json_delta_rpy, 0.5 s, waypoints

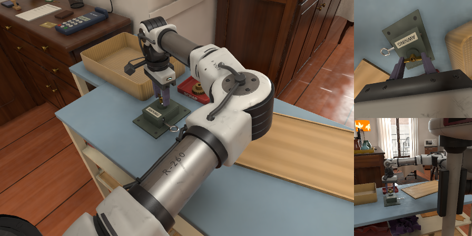R 709 355 82, 0 1 -100, 17 99 1, 43. Base. Camera 340 -130 576, 48 54 -70, 72 -70 -5

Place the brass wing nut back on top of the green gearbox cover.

{"arm": {"position": {"x": -0.3, "y": 0.4, "z": -6.3}, "rotation": {"roll": 0.0, "pitch": 0.6, "yaw": -17.3}, "grip": 0.30}, "base": {"forward": -0.1, "left": -0.1, "turn_left": 0.0}}
